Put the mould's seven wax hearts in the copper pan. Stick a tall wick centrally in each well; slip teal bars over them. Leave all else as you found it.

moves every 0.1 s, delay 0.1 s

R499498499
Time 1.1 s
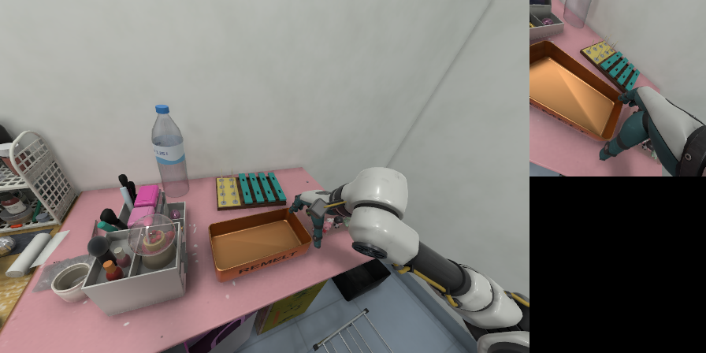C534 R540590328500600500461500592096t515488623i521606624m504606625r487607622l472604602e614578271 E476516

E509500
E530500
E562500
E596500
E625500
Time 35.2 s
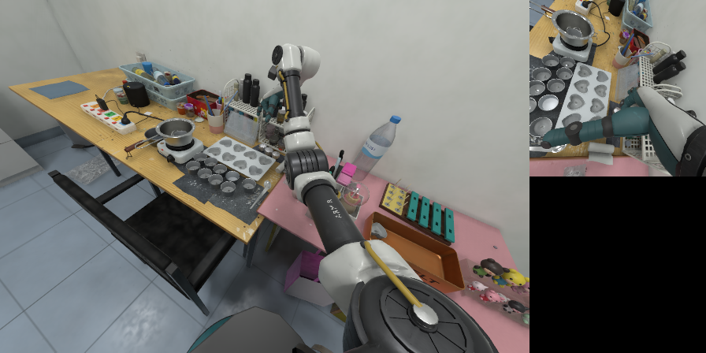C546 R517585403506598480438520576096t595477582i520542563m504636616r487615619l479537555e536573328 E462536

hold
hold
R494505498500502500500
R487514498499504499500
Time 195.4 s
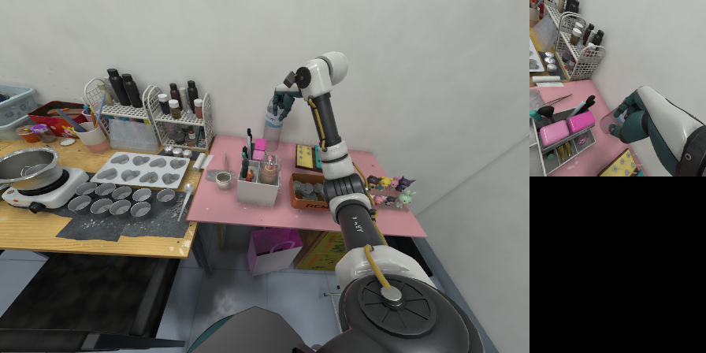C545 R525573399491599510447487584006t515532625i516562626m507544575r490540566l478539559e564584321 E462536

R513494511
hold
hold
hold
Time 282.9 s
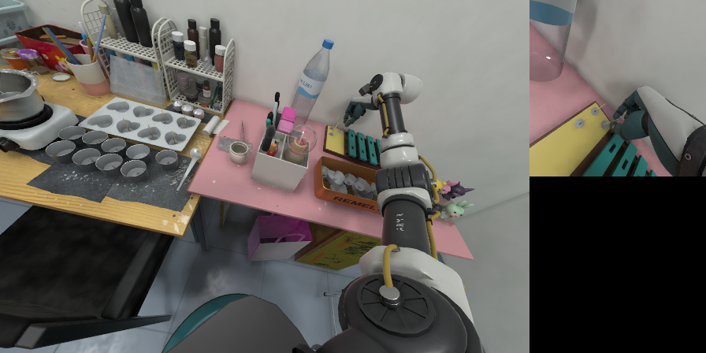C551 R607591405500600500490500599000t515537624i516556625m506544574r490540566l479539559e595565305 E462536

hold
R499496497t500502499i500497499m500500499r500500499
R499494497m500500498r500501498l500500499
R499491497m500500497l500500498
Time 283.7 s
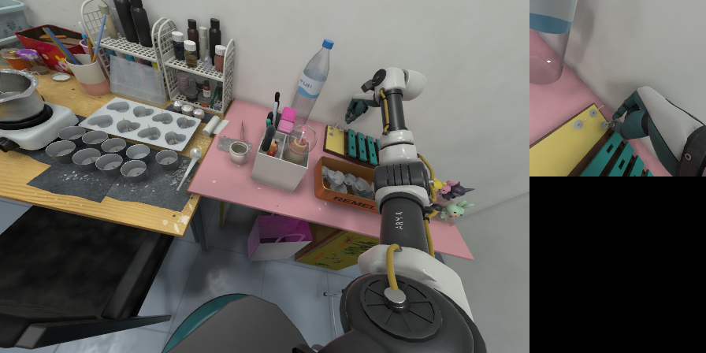C551 R607588405500600500490500599000t515539624i516554625m506544571r490540563l478539557e594565306 E462536

hold
R499487497
R497474496
R493459495
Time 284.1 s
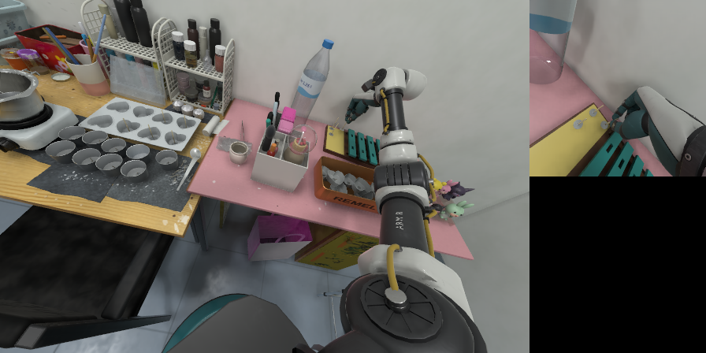C551 R607587405500600500490500600000t515540624i517554625m506544571r490540563l478539557e593564307 E462536

R490451493
R486446492500499500500
R482446491
R478447490
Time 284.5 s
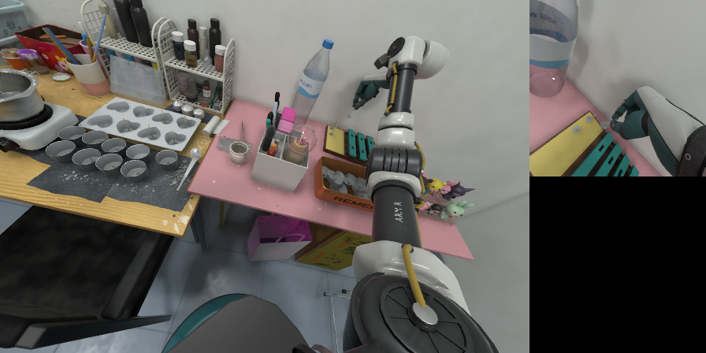C551 R604569403500600500490500599000t515540624i517554625m506544571r490540563l478539557e584559313 E462536

R476448489
R474450488500499499500
R473452489
R470453489500499499500
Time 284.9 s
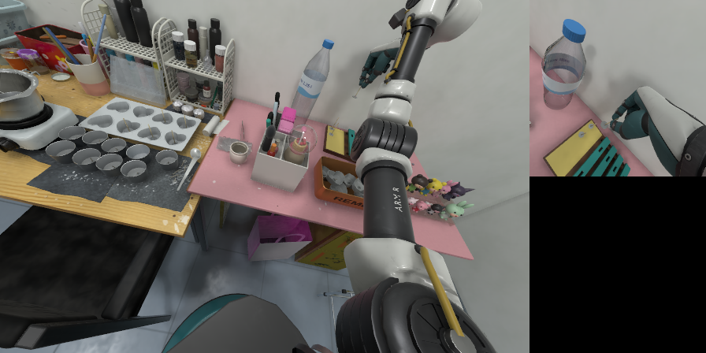C551 R595549400500600500489500599000t515540624i517554625m506544571r490540563l478539557e572549319 E462536

R467455489
R464456489500499499500
R462458490
R460462491500499500500
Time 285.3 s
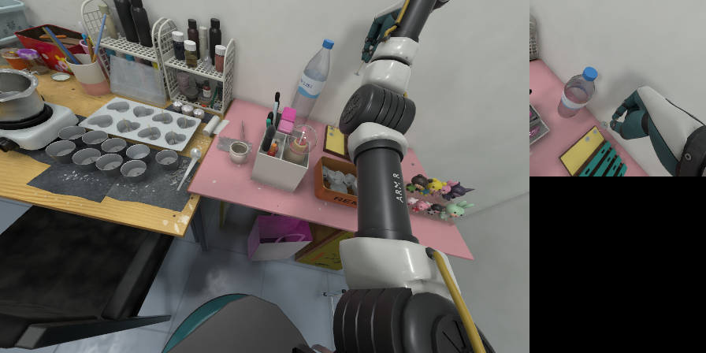C551 R582531396501600500488500599000t515540624i517554625m506544571r490540563l478539557e560536322 E462536

R457465491500499500500
R453469493500499499500
R451475495500499499500
R448484499500499499500
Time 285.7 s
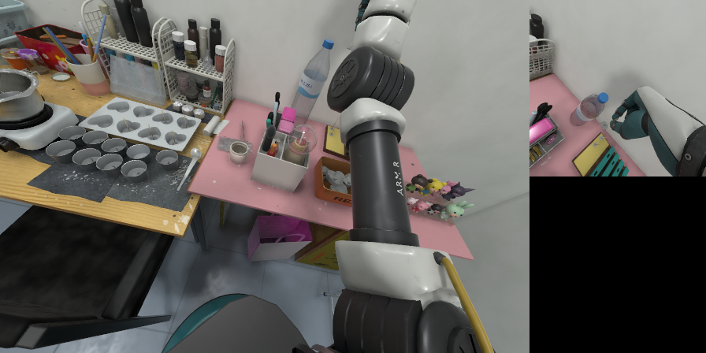C551 R565517394502600500486500599000t515540624i517554625m506544571r490540563l478539557e547525321 E462536

R449492501
R458500503500499500500
R469504503
R484504502500499500500
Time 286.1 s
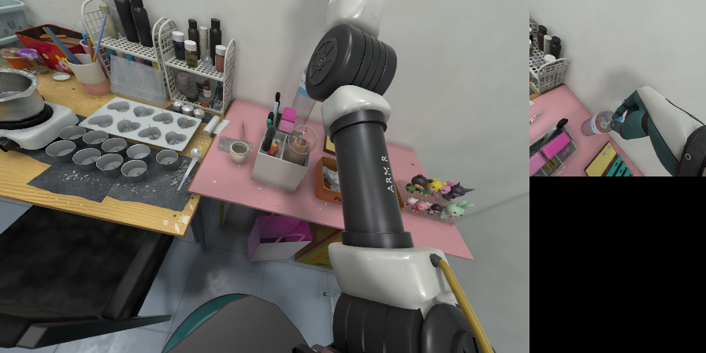C551 R546513395503600500485500599000t515540624i517554625m506544571r490540563l478539557e536522319 E462536

hold
hold
hold
hold
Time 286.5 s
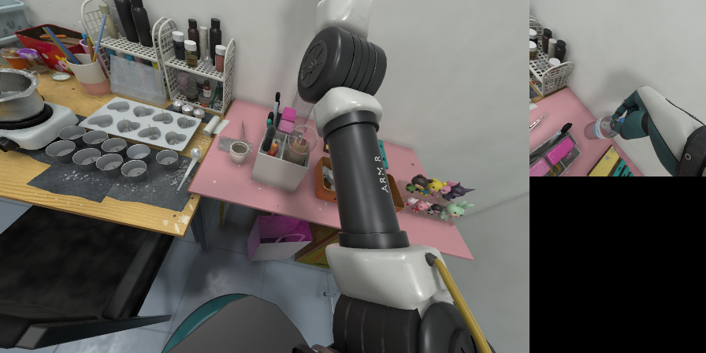C551 R542515395503600500484500599000t515540624i517554625m506544571r490540563l478539557e534523319 E462536

hold
hold
R500498498
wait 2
B502504500
B506515501
B511529501
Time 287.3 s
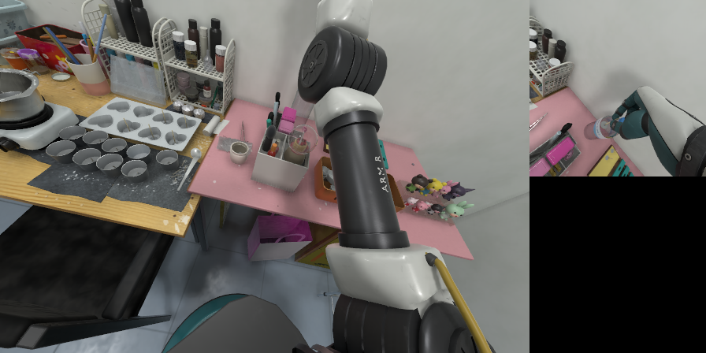C551 R542515396503600500484500599000t515540624i517554625m506544571r490540563l478539557e533523319 E462536

B515538502
B515536502
B510524501
hold
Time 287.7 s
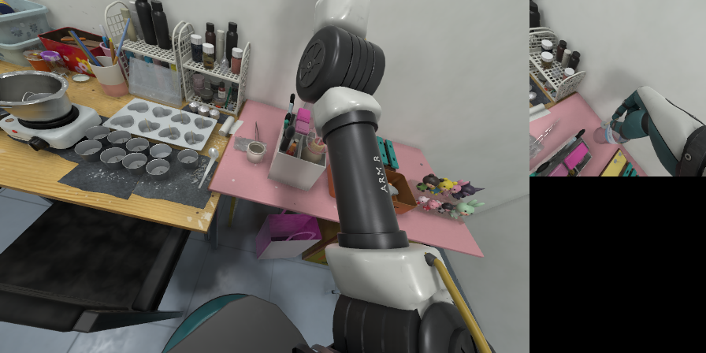C551 R541514395504600500484500599000t515540624i517554625m506544571r490540563l478539557e534523320 E462536

hold
hold
hold
hold
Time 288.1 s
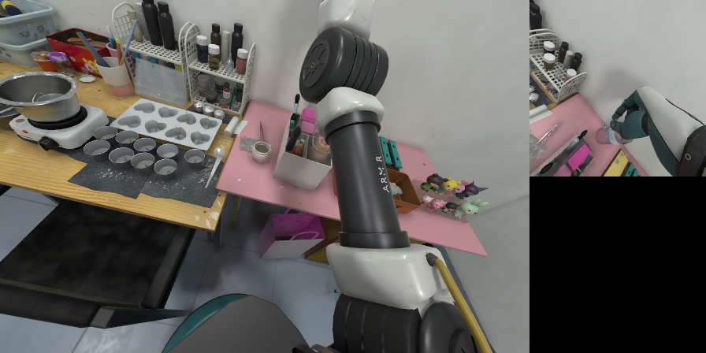C551 R543515396502600500484500599000t515540624i517554625m506544571r490540563l478539557e534523319 E462536

hold
hold
hold
R491503498500499500500
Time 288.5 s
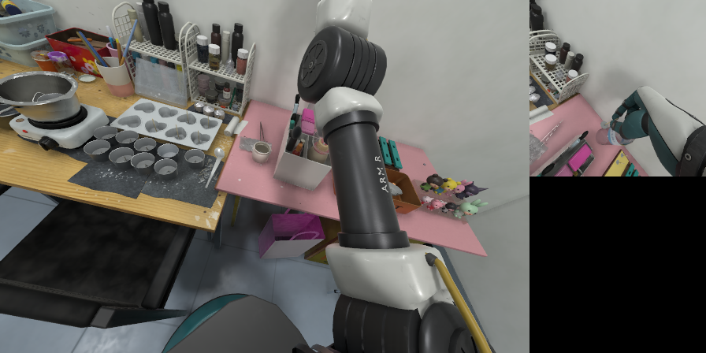C551 R542515396503600500484500599000t515540624i517554625m506544571r490540563l478539557e534523319 E462536

R479509499500497500500
R464517499500495500500
R456522499500495500500
R450526498500494500500
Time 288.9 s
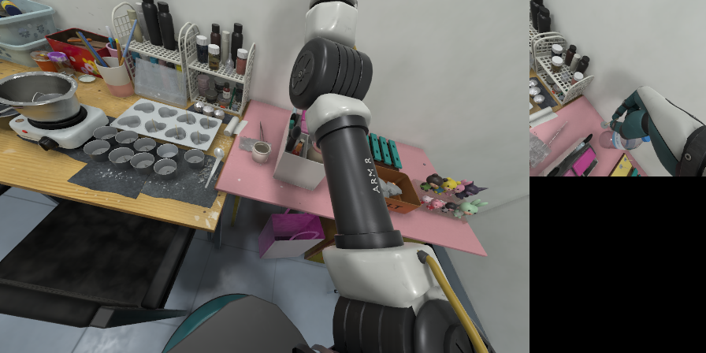C551 R532520396503600500480500598000t515540624i517554625m506544571r490540563l478539557e528531321 E462536

R450528497500494500500
R450528496499493501500
R449529495499493501500
R450528495500493501500
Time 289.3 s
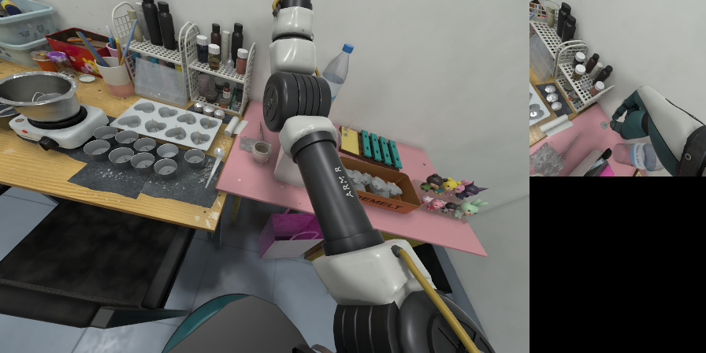C551 R514530395503600500472501596000t515540624i517554625m506544571r490540563l478539557e521540321 E462536

R450530494500494500500
R450530493500494500500
R450530492500494501500
R451530492500494501500
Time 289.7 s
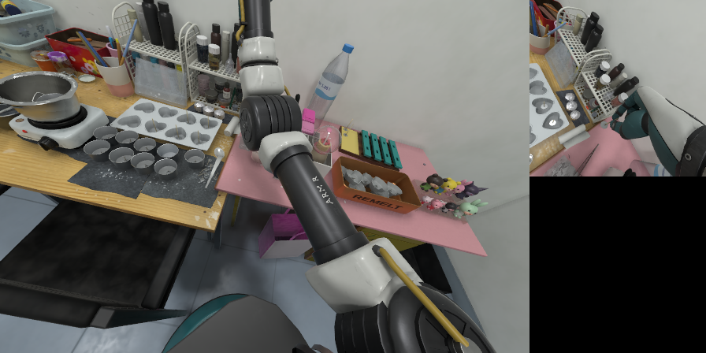C551 R494543394503600500464501593000t515540624i517554625m506544571r490540563l478539557e512550318 E462536

R451530492500494501500
R452530492500494501500
R451531492500493501500
R451531492500493501500
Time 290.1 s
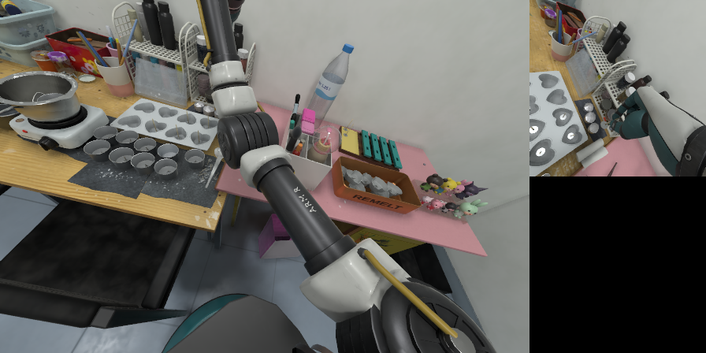C551 R474556391501600500456501590000t515540624i517554625m506544571r490540563l478539557e504558313 E462536

R451531491500494501500
R453531491500495501500
R454533491500494501500
R457535492501494501500
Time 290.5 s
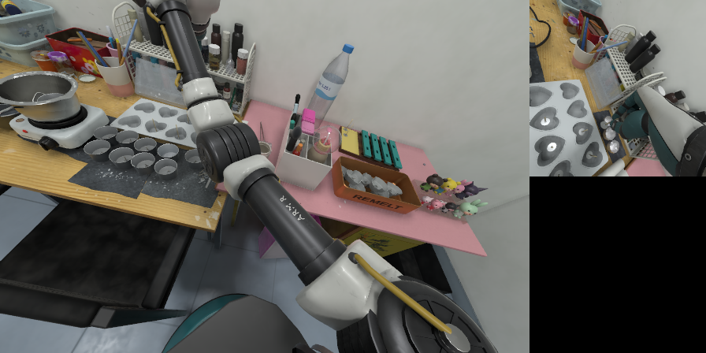C551 R454569389501600499448501586000t515540624i517554625m506544571r490540563l478539557e496562307 E462536

R461537493501495500500
R473534495501497500500
R484527496
R494516497500499501500
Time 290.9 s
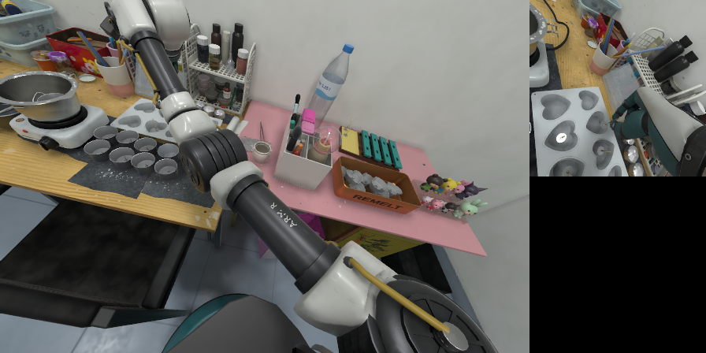C551 R439584386501600500443501582000t515540624i517554625m506544571r490540563l478539557e491564303 E462536

hold
hold
hold
hold
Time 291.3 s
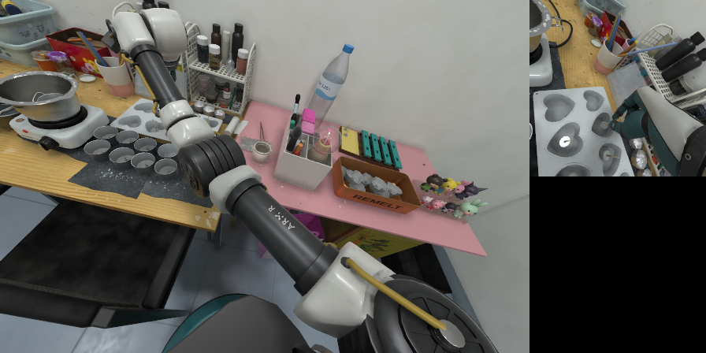C551 R437589386500600500442500581000t515540624i517554625m506544571r490540563l478539557e491566302 E462536

R501502498504500501500
R502505497507500502500
R502512496507500502500
R502514497505500502500
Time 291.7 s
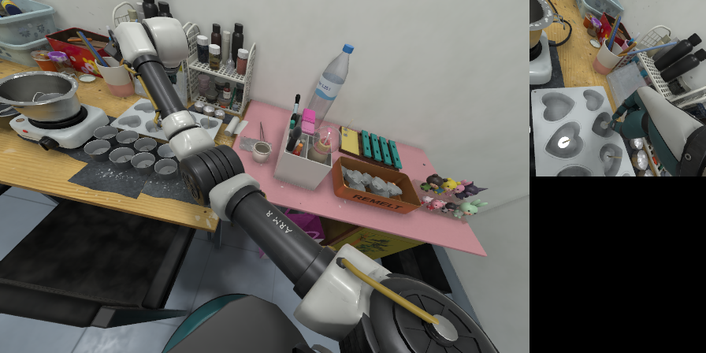C551 R438591386498600505442495581000t515540624i517554625m506544571r490540563l478539557e491571301 E462536

R501517498
R501516499501500500500
R500512499
R500510498
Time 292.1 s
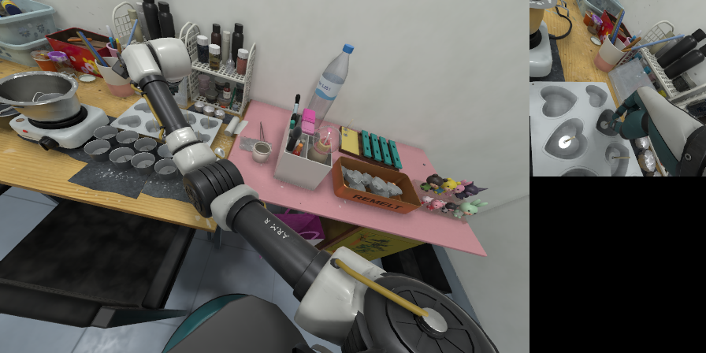C551 R438598386497600509442491581000t515540624i517554625m506544571r490540563l478539557e492578298 E462536

R500504498
hold
hold
R500499499
R500497499
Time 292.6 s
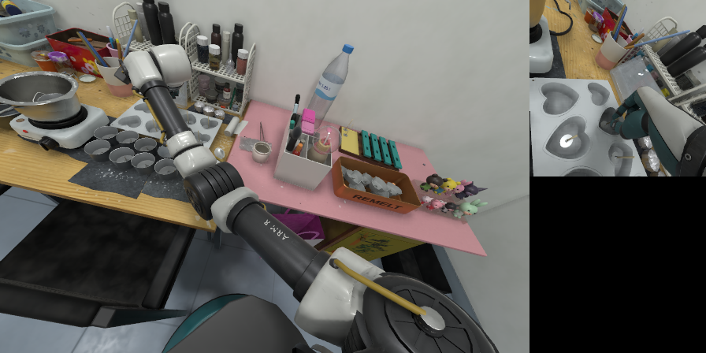C551 R438600386497600509442491581000t515540624i517555625m506544571r490540563l478539557e492580298 E462536

hold
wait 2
Rt501501500i500498500
R500497498t500501500i500499500
Rt500498500i500502500
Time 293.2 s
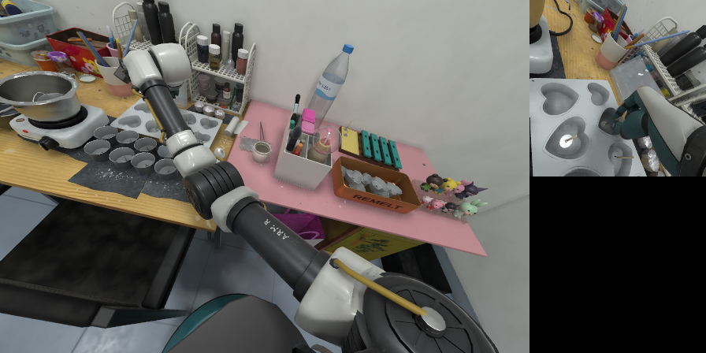C551 R438599386497600509442491581000t515540624i517555626m506544571r490540563l478539557e492579298 E462536

R500496498t500496500i500504500
R500491499t500494500i499506500m500500501r500500501l500500501
R500484499t500494500i499505500m500500502r500500502
R501480499l500500502
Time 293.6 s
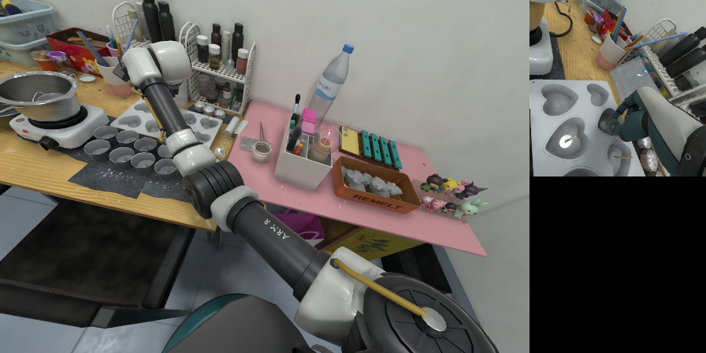C551 R438597386497600509442491581001t515535624i516559626m506544571r490540564l478539558e492579298 E462536

R502478498m500500502r500500502
R504469500l501500501
R508459501
R515451504499501500500
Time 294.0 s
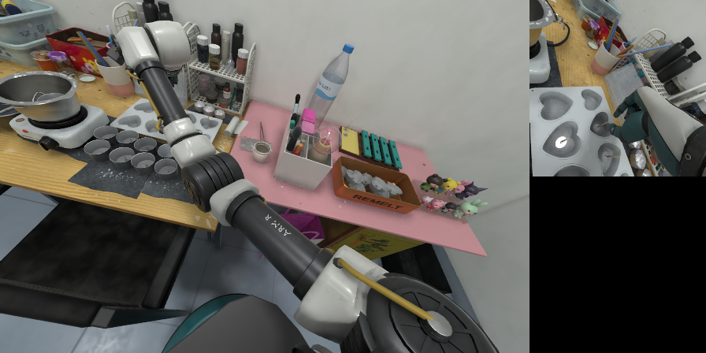C551 R439587386497600509442491581005t515533624i516561626m506544574r490540566l479539559e492575299 E462536

R523449506499502499500
R530448508499502499500m500499501
R535452509499502499500
R539455509498502499500
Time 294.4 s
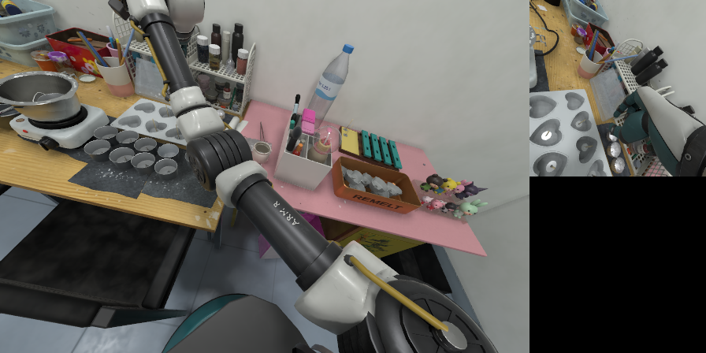C551 R449568389498600507444493582005t515532624i516561626m506544574r490540566l479539559e494564305 E462536

R541458509498502499500
R544461509498502499500
R546463509499502499500
R548466509499502499500
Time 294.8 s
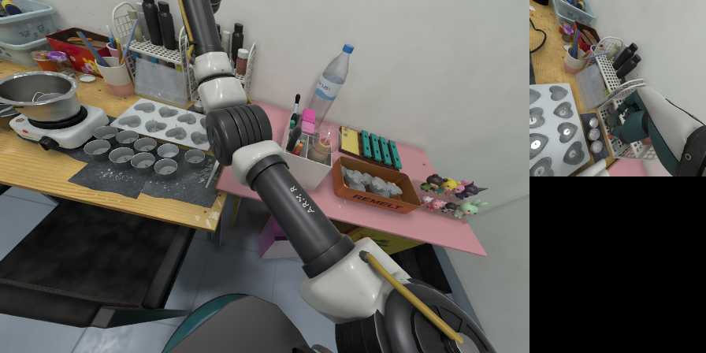C551 R466552394499600505446496584005t515532624i516561626m506543575r490540566l479539559e500553311 E462536

R549468508499502499500
R550469507499503499500
R551471505499503500500
R552473504499503500500
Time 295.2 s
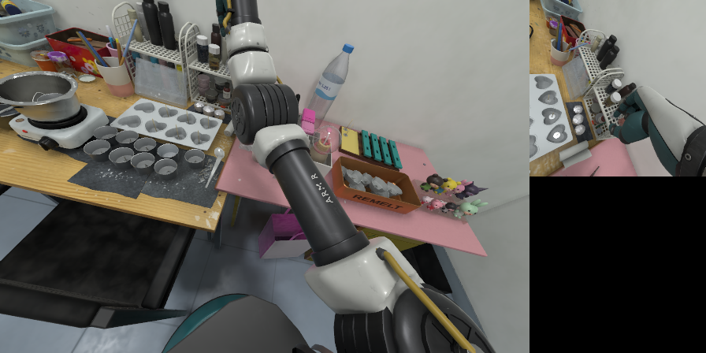C551 R486540397501600503449498586005t515532624i516561626m506543575r490540566l479539559e510544316 E462536

R554474503
R554475501500502500500
R555477499500503500500
R555480498500503500500
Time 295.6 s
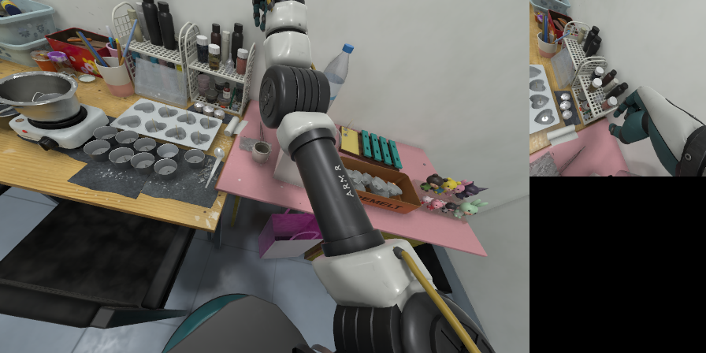C551 R508530399500600502452498588005t515532624i516561626m506543575r490540566l479539559e520537320 E462536

R556482497500503500500
R557484496500503500500
R557486495500503501500
R557488494
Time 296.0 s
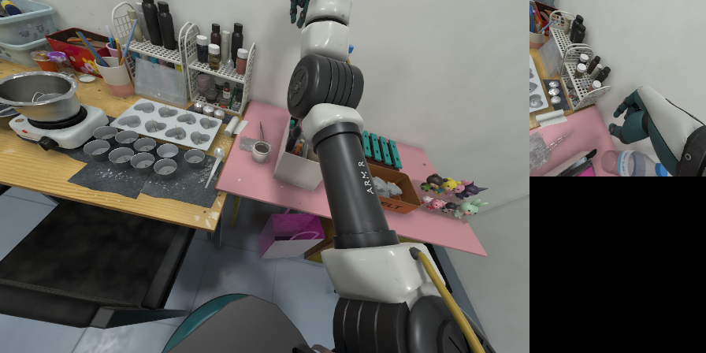C551 R530524398500600502456498590005t515532624i516561626m506543575r490540566l479539559e532532322 E462536

R558491493500502501500
R557494492501502501500
R557498492501503500500
R558502493501503500500
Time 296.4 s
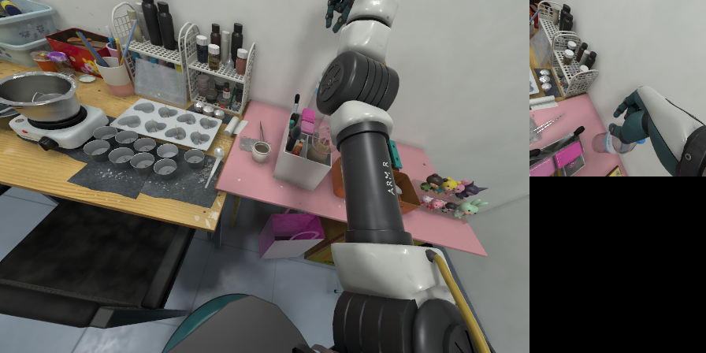C551 R554521396498600503458497591005t515532624i516561626m506543575r490540566l479539559e545529322 E462536

R558506493500503501500
R557512494500502501500
R554517495501502500500
R550524496501502500500
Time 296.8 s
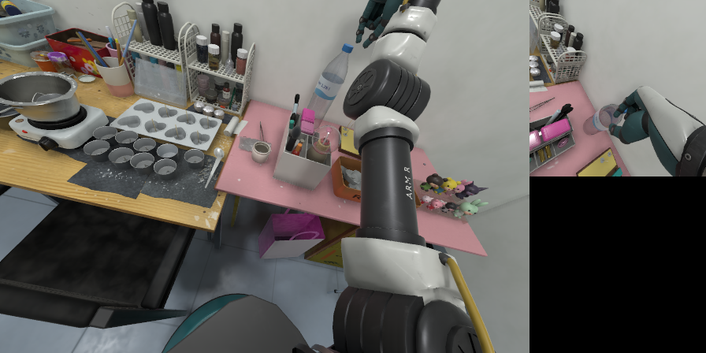C551 R577525394497600503461496592005t515532624i516561626m506543575r490540566l479539559e558528321 E462536

R547531498500502500500
R543538501
R538542502499501499500
R532545504
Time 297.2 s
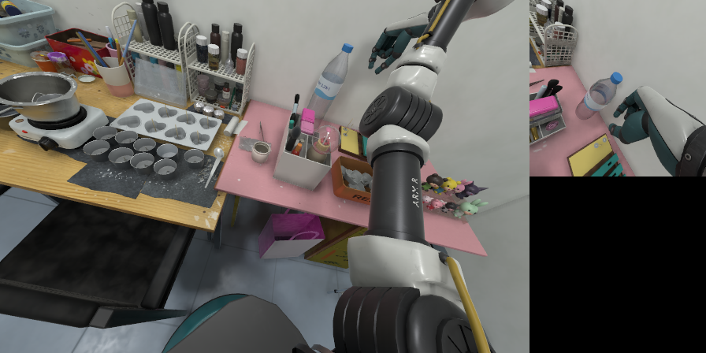C551 R596539395497600503463496593005t515532624i516561626m506543575r490540566l479539559e571536319 E462536

R528548505500501499500
R524550506500501499500
R521551506499501499500
R517553506
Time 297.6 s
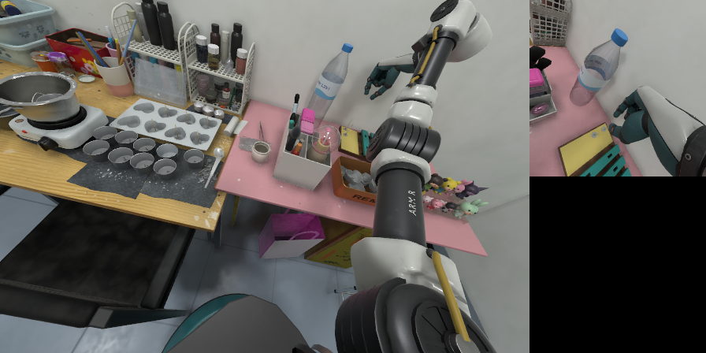C551 R607559398499600502465498593005t515532624i516561626m506543575r490540566l479539559e581547316 E462536

R513553506499500499500
R509543504
R504531502
R501517499
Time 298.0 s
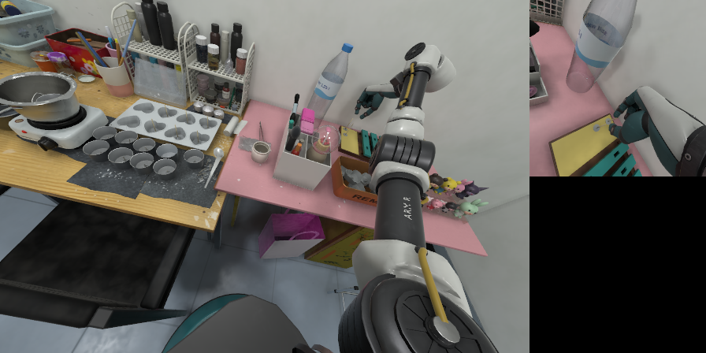C551 R612579401500600500464500593005t515532624i516561626m506543575r490540566l479539559e585553313 E462536

hold
hold
hold
hold
